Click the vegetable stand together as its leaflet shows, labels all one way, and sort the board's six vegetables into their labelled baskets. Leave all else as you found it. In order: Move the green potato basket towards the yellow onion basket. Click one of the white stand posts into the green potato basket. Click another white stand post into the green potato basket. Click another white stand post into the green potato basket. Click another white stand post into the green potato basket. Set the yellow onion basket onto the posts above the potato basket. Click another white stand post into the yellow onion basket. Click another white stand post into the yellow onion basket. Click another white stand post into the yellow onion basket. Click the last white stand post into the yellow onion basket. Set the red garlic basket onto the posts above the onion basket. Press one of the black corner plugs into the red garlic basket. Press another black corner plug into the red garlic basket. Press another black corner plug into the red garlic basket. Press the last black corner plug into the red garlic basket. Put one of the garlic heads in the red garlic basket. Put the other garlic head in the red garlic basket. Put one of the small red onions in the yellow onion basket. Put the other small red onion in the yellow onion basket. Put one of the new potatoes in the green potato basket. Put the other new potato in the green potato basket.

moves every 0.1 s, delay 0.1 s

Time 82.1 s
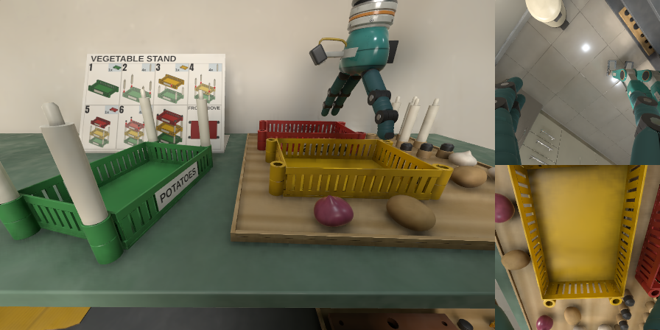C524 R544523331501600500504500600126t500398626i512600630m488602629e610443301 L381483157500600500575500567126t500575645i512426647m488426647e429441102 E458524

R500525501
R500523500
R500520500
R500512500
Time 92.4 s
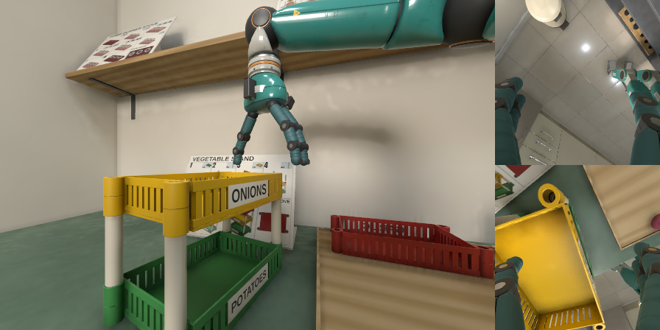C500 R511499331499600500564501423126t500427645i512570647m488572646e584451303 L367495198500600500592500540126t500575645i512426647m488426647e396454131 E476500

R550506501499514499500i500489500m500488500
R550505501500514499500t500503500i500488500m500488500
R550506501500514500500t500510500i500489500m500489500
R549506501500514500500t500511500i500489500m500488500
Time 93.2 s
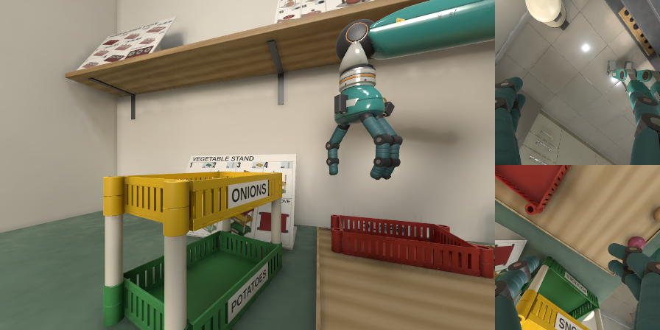C500 R557504332499600500522501403077t500447646i512540647m488542647e615454284 L367495198500600500592500540126t500575645i512426647m488426647e396454131 E476500

R550506501499514499500t500510500i500488500m500488500
R550505501500514499500t500510500i500489500m500488500
R549506501500514500500t500510500i500495500m500495500
R549506501500514500500t500511500i500496500m500495500
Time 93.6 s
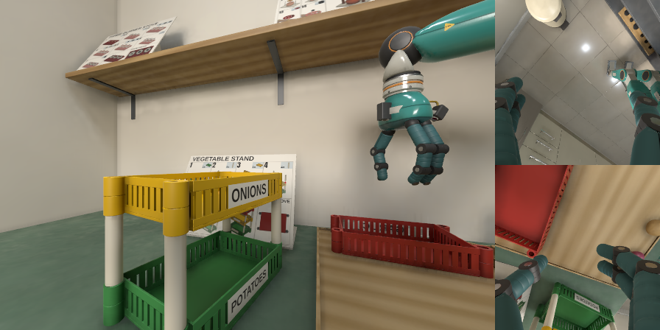C500 R576506333499600500504500400055t500457646i512528647m488529647e625455273 L367495198500600500592500540126t500575645i512426647m488426647e396454131 E476500

R549506501500514499500t500512500m500497500
R549506501500514499500t500512500
R550505501500514500500t500505499i500495499m500494499
R550505501500514500500t500501500i500499500m500499500
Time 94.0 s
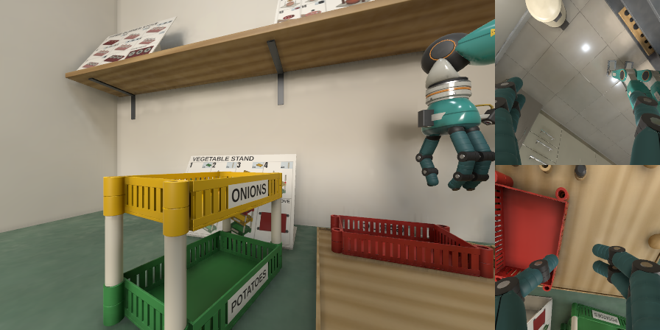C500 R601509334499600500480500402037t500471646i512525647m488525647e629455264 L367495198500600500592500540126t500575645i512426647m488426647e396454131 E476500

R549506501500514499500t500502500
R549506501500514499500i500502500
R549506501500514499500e504504493
R549506501500514499500
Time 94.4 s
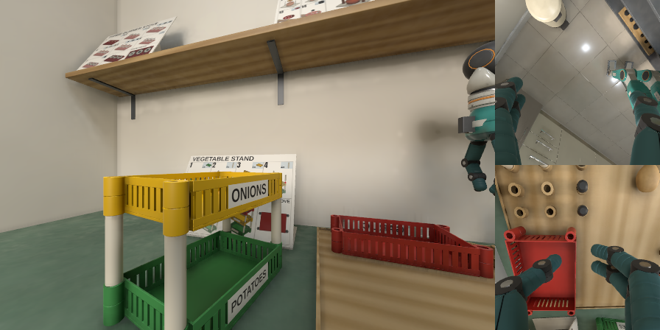C500 R620512334499600500462500408035t500473646i512525647m488525647e631456259 L367495198500600500592500540126t500575645i512426647m488426647e396454131 E476500

R549505501500514499500
R549506501500514499500
R546506501500514499500
R540504501501512499500
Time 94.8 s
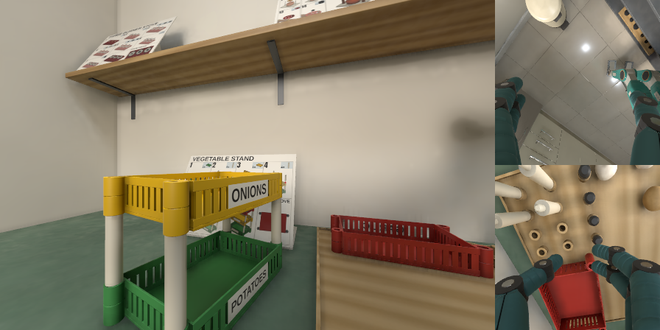C500 R643515335499600500441499420035t500473646i512526646m488525647e631456261 L367495198500600500592500540126t500575645i512426647m488426647e396454131 E476500

R533503501501509499500
R525503500500507500500
R516502501500505500500
R508501500
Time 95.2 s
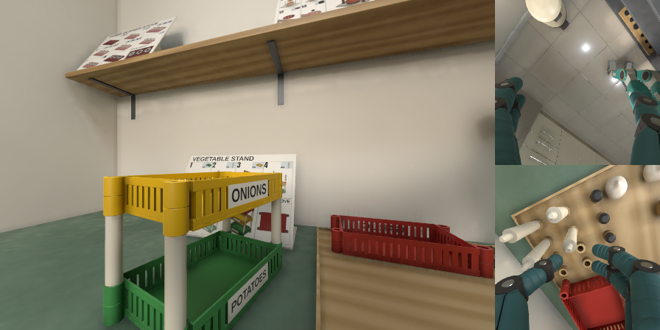C500 R655516335499600500432500427035t500473646i512526646m488525647e630457264 L367495198500600500592500540126t500575645i512426647m488426647e396454131 E476500

R502500500
hold
hold
R499515503
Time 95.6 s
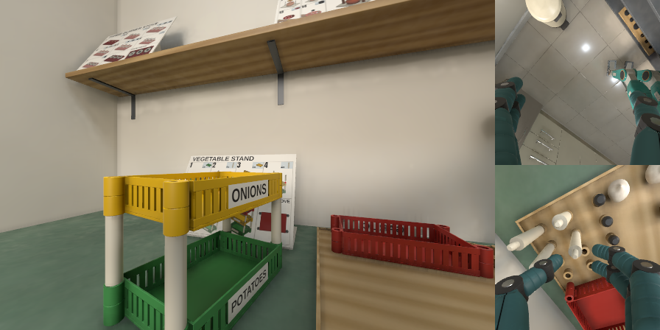C500 R655516335500600500432500427035t500473646i512526646m488525647e630457265 L367495198500600500592500540126t500575645i512426647m488426647e396454131 E476500

R499530505500499499500
R499536504
R499536502
R500535500
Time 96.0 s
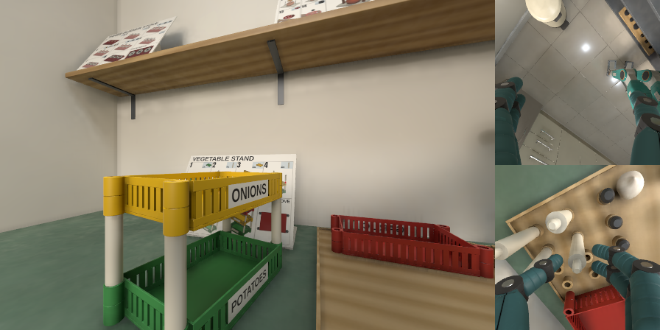C500 R655532337500600500432500427035t500473646i512526646m488525647e629459267 L367495199500600500592500540126t500575645i512426647m488426647e396454131 E476500

R501533499
R500528500
R500521500
R500511500
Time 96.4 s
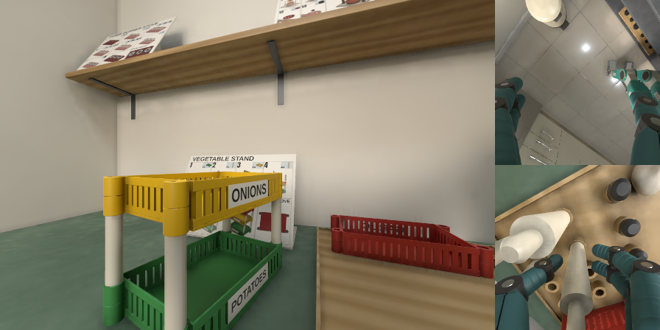C500 R655543337500600500432500427035t500473646i512526646m488525647e628461270 L367495198500600500592500540126t500575645i512426647m488426647e396454131 E476500

hold
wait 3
Rt500505500i500495500m500495500
hold
Rt500505500m500495500
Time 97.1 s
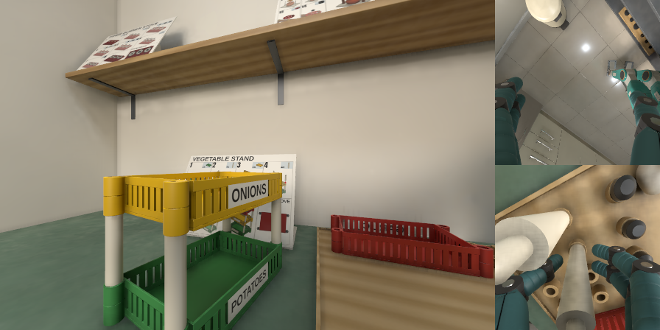C500 R655544337500600500432500427029t500477646i512523647m488522647e628461271 L367495198500600500592500540126t500575645i512426647m488426647e396454131 E476500

Rt500505500i500495500m500495500
Rt500505500i500495500m500495500
Rt500505500i500495500m500495500
Rt500505500i500495500m500495500
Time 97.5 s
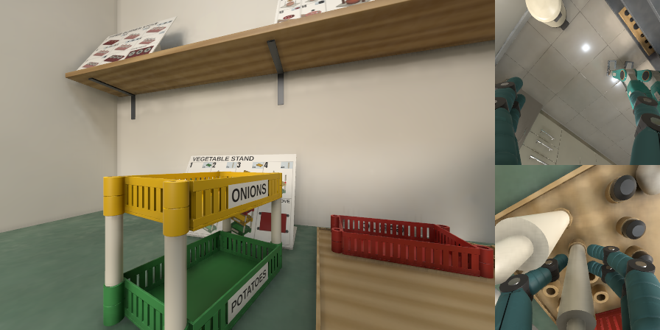C500 R655543337500600500432500427018t500482646i512517647m488517647e628461271 L367495198500600500592500540126t500575645i512426647m488426647e396454131 E476500

Rt500505500i500495500m500495500
Rt500501500i500499500m500499500
Rt500511495i500493497m500492497
R500501500t500521489i500485493m500484493
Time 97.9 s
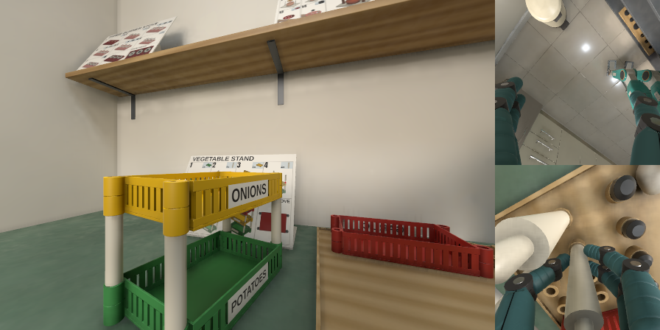C500 R655543337500600500432500427015t500483646i512516647m488515647e628461271 L367495198500600500592500540126t500575645i512426647m488426647e396454131 E476500

Rt500528484i500479490m500478489
R498492500
R494478500t500526486i500479491
R481471498
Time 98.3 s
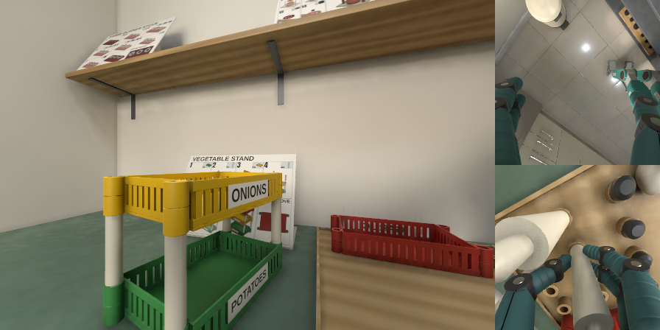C500 R654539337500600500432501427011t500486644i512514646m488514646e628460269 L367495199500600500592500540126t500575645i512426647m488426647e396454131 E476500

R460475496t500525487m500478490
R445478495
R440479495e506497484
R440478495
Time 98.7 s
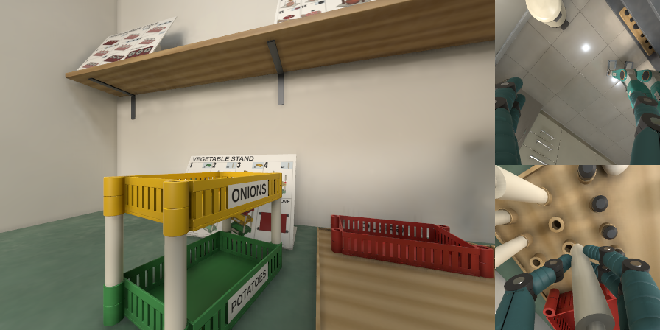C500 R633529335501600500432501427011t500486644i512514646m488514646e631456260 L367495198500600500592500540126t500575645i512426647m488426647e396454131 E476500

R440478495
R440479493
R439479494
R439479495
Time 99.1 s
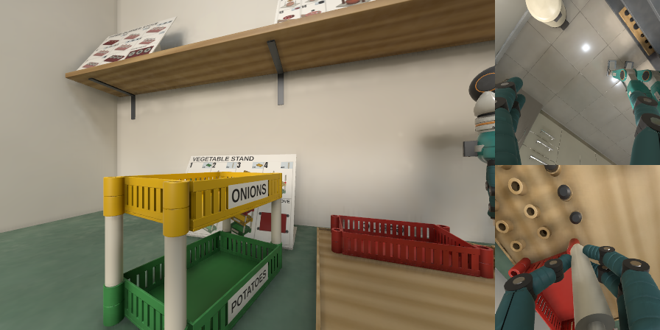C500 R610520332501600500432501427011t500486644i512514646m488514646e631456260 L367495198500600500592500540126t500575645i512426647m488426647e396454131 E476500

R439479495500500501500
R439478494
R440478494
R440478494
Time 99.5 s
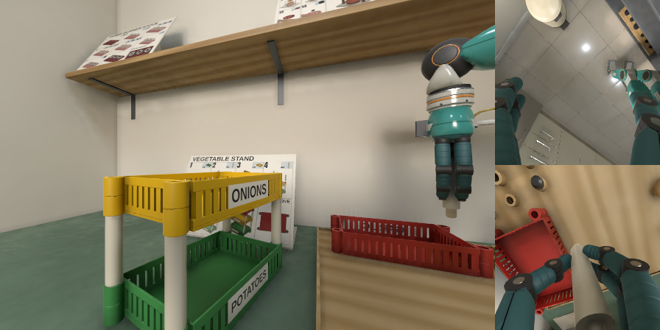C500 R580509329501600500432501426011t500486644i512514646m488514646e626455270 L367495198500600500592500540126t500575645i512426647m488426647e396454131 E476500

R440479495e477494531
R439479495
R439478494
R440479494
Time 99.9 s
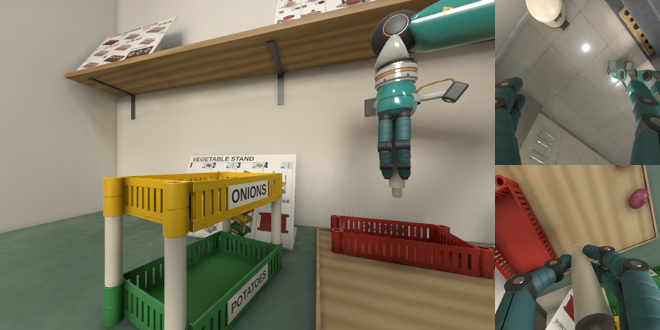C500 R557501326501600500432501426011t500486644i512514646m488514646e615452284 L367495198500600500592500540126t500575645i512426647m488426647e396454131 E476500

R440478495500501501500
R439479495e457486527
R438482494
R438485493
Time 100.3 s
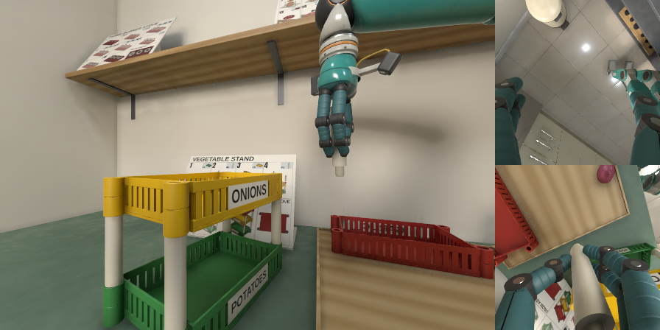C500 R527491323501600500432500427011t500486644i512514646m488514646e596447296 L367495198500600500592500540126t500575645i512426647m488426647e396454131 E476500

R437489494
R436493494
R436497494
R436499494
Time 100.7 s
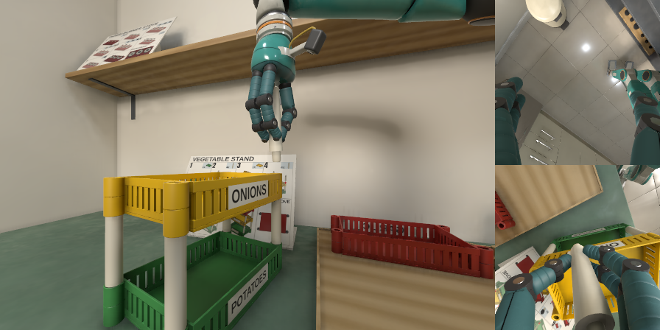C500 R503488320501600499432500427011t500486644i512514646m488514646e571444304 L367495198500600500592500540126t500575645i512426647m488426647e396454131 E476500

R436500493501499501500e441494501
R436500493
R436499494
R438499494
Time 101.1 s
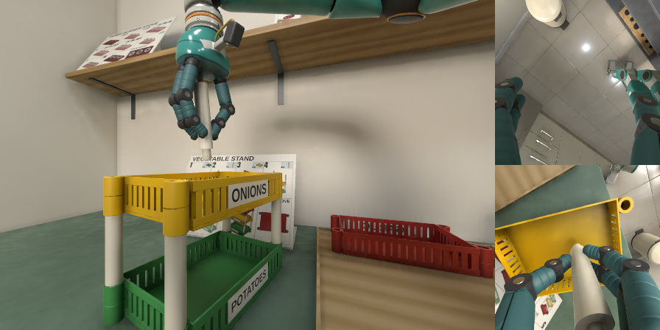C500 R475487317501600499432500426011t500486644i512514646m488514646e543443302 L367495199500600500592500540126t500575645i512426647m488426647e396454131 E476500

R442500494
R451500495
R463500497
R477500498
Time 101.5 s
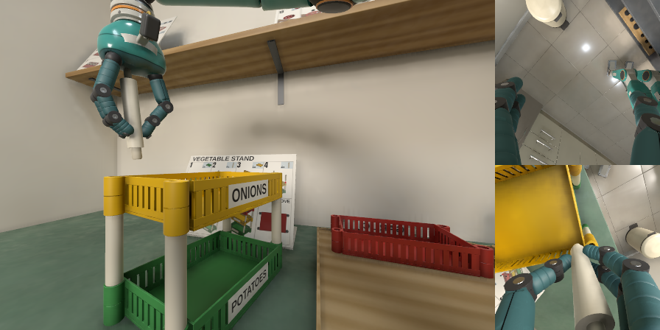C500 R450487314501600499432500426011t500486644i512514646m488514646e520445294 L367495198500600500592500540126t500575645i512426647m488426647e396454131 E476500

R491500500
Rt500524488i500479490m500477489
hold
R500500500
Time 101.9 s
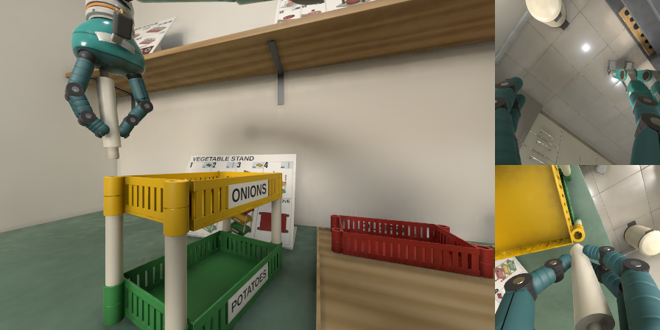C500 R447487314500600500432500426011t500486644i512514646m488514646e517445292 L367495199500600500592500540126t500575645i512426647m488426647e396454131 E476500

R502504498499500502500
R506511496497500504500
R508515496495500505500
R506513497496500504500
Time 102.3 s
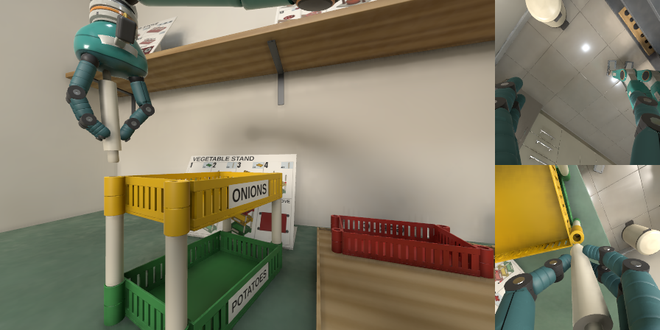C500 R449491313496600496432494427011t500486644i512514646m488513646e523447297 L367495199500600500592500540126t500575645i512426647m488426647e396454131 E476500

R503511498
R500510499
R500512500
R500513501
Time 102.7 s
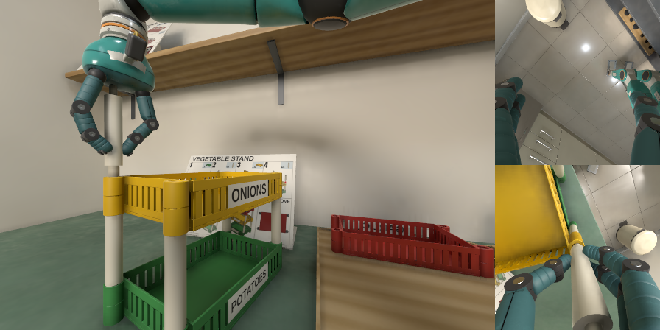C500 R450495312494600494433492427011t500486644i512514646m488513646e526449299 L367495198500600500592500540126t500575645i512426647m488426647e396454131 E476500

R500514500
R500515500
R500516500
R500515500t500526486i500480491m500479490
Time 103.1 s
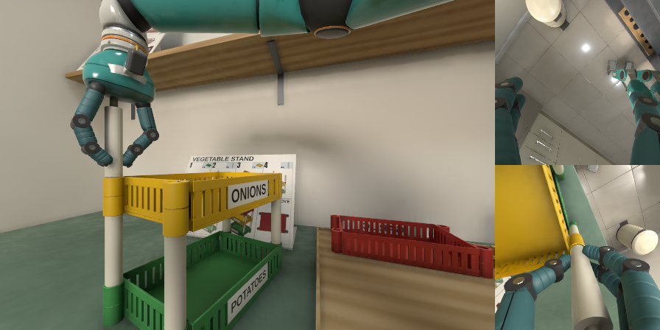C500 R449499313493600495433491427010t500486644i512514645m488513646e526451300 L367495198500600500592500540126t500575645i512426647m488426647e395454131 E476500

R500512500499500499500
R500506500
R500502499
R499498499
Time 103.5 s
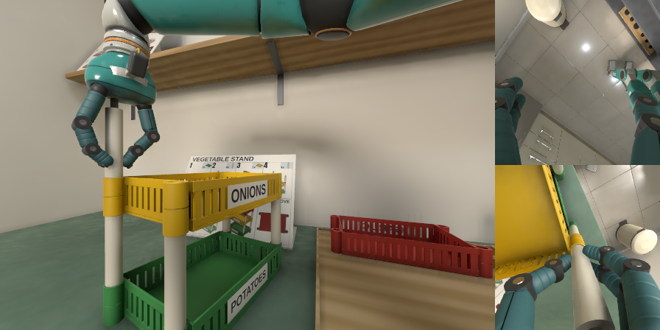C500 R450498313493600494432491427010t500487644i512514645m488514646e527450300 L367495199500600500592500540126t500575645i512426647m488426647e396454131 E476500

R499497499
R500497499
hold
hold
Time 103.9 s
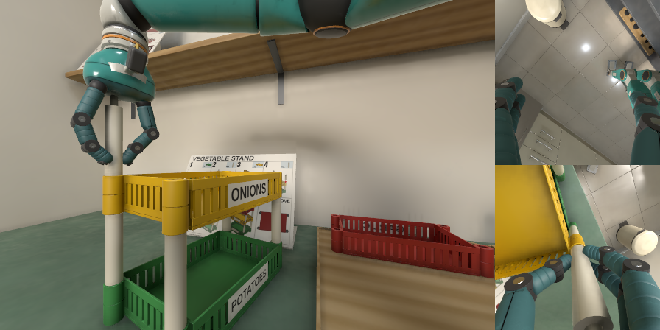C500 R450498312494600494432491427011t500486644i512514646m488514646e526450300 L367495198500600500592500540126t500575645i512426647m488426647e396454131 E476500

hold
R499502500t500513494i500489496m500489496
R499504500t500500499i500499500m500499500
R500503500t500499500i500501500m500501500
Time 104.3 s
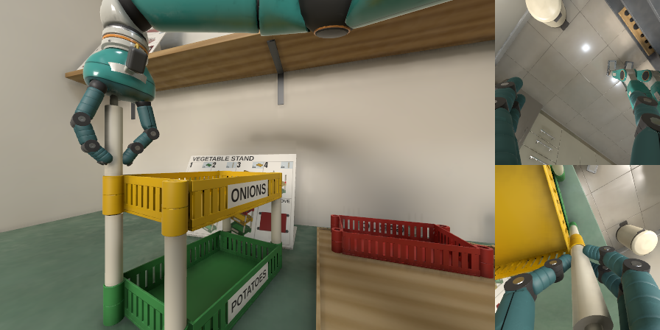C500 R450498312493600494432491427012t500485644i512515646m488514646e526450300 L367495198500600500592500540126t500575645i512426647m488426647e396454131 E476500

Rt500498500i500503500m500503500
Rt500497500i500504500m500504500
R500499500t500492500i500509500m500509500
R500483500500500501500t500491501i500509501m500510500
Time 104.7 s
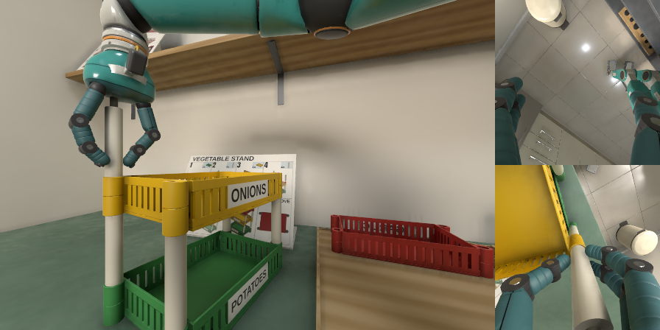C500 R450498312494600494432491427025t500479645i512521646m488521647e526450300 L367495199500600500592500540126t500575645i512426647m488426647e396454131 E476500

R501463500501500503500i500506501m500507500
R504448500501500506500m500503500
R511444500501500507500i500501500
R530455503501500503500t500499500
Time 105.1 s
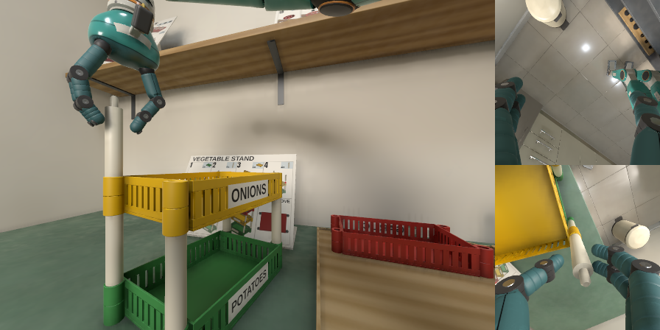C500 R453476312485599496433487426034t500474645i512525647m488526647e530442298 L367495198500600500592500540126t500575645i512426647m488426647e396454131 E476500

R549473505501500498500
R560492506501500495500
R564503506500500493500
R565509506500501493500
